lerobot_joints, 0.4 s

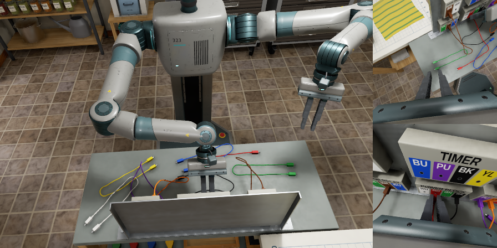R joints 85 13 -94 96 48 -83 87, 721 22 68, 60 -1 -80, 0 -100 1, 11. L joints 132 72 -117 122 99 -79 28, 525 389 227, 29 -10 -95, -34 -94 0, 22. Torso joints 687. Base. Camera 1130 -24 1002, -64 -1 -77, 4 100 -5
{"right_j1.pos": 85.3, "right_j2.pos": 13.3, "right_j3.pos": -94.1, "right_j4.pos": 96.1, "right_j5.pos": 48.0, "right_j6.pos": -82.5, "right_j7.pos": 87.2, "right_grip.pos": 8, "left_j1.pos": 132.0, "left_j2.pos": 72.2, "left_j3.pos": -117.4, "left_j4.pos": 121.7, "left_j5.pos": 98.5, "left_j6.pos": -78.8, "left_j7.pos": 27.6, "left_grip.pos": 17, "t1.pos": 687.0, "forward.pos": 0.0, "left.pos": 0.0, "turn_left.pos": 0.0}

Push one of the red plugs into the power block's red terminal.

{"right_j1.pos": 85.1, "right_j2.pos": 13.8, "right_j3.pos": -94.6, "right_j4.pos": 98.3, "right_j5.pos": 45.5, "right_j6.pos": -82.9, "right_j7.pos": 89.4, "right_grip.pos": 0, "left_j1.pos": 131.8, "left_j2.pos": 72.3, "left_j3.pos": -117.5, "left_j4.pos": 121.8, "left_j5.pos": 98.3, "left_j6.pos": -78.6, "left_j7.pos": 27.7, "left_grip.pos": 17, "t1.pos": 688.7, "forward.pos": 0.4, "left.pos": 0.1, "turn_left.pos": 0.0}
